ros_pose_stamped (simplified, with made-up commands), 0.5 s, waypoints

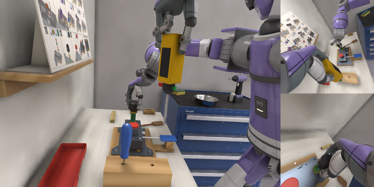R 457 -213 156, 0 0 -100, 48 -88 0, 49, tips 17 14 124, 24 78 125, 7 78 125, -10 43 56. L 425 115 408, -1 2 -100, -44 90 2, 35, tips 16 -20 124, 24 -71 125, 5 -69 125, -10 -43 56. Base. Camera 552 501 403, -16 -95 -26, -99 14 9
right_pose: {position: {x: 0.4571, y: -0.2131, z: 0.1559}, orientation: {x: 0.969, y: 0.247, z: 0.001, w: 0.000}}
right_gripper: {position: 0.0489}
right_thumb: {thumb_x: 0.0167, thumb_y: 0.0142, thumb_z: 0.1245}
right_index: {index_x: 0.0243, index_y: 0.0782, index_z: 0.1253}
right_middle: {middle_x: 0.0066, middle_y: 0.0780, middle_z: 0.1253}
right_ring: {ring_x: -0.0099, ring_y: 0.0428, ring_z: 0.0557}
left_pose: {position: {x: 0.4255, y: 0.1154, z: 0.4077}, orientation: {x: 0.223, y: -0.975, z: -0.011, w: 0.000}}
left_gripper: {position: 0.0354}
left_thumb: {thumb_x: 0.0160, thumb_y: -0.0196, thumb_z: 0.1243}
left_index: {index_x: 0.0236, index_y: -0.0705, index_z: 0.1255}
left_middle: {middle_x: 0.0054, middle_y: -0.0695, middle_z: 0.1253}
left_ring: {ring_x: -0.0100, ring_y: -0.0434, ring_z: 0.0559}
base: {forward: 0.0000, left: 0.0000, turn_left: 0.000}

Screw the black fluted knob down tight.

right_pose: {position: {x: 0.4573, y: -0.2137, z: 0.1554}, orientation: {x: 0.705, y: 0.709, z: 0.001, w: -0.003}}
right_gripper: {position: 0.0522}
right_thumb: {thumb_x: 0.0156, thumb_y: 0.0125, thumb_z: 0.1245}
right_index: {index_x: 0.0244, index_y: 0.0791, index_z: 0.1253}
right_middle: {middle_x: 0.0066, middle_y: 0.0794, middle_z: 0.1256}
right_ring: {ring_x: -0.0099, ring_y: 0.0415, ring_z: 0.0611}
left_pose: {position: {x: 0.4248, y: 0.1151, z: 0.4090}, orientation: {x: 0.223, y: -0.975, z: -0.011, w: 0.000}}
left_gripper: {position: 0.0202}
left_thumb: {thumb_x: 0.0212, thumb_y: -0.0637, thumb_z: 0.1062}
left_index: {index_x: 0.0209, index_y: -0.0463, index_z: 0.1168}
left_middle: {middle_x: 0.0051, middle_y: -0.0489, middle_z: 0.1164}
left_ring: {ring_x: -0.0100, ring_y: -0.0435, ring_z: 0.0560}
